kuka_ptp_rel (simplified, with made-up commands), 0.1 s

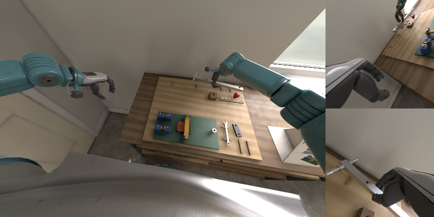R joints 77 25 -81 61 42 -60 60, 675 -216 111, 0 -1 -100, 97 -24 0, 14, tips 15 33 124, 23 62 125, 6 62 125. L joints 100 88 -105 131 63 -48 33, 412 320 199, 0 0 -100, -94 34 0, 33, tips 15 -23 124, 23 -70 126, 7 -71 126. Torso joints 327. Base. Camera 131 11 588, 53 9 -85, 17 -99 0

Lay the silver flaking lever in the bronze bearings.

R: PTP_REL {A1 -0.80, A2 2.06, A3 -0.08, A4 6.91, A5 -1.57, A6 -3.00, A7 3.14}
R: GRIP(0.0)
L: PTP_REL {A1 -0.01, A2 -0.04, A3 -0.01, A4 -0.08, A5 0.04, A6 0.03, A7 -0.04}
L: GRIP(33.1)
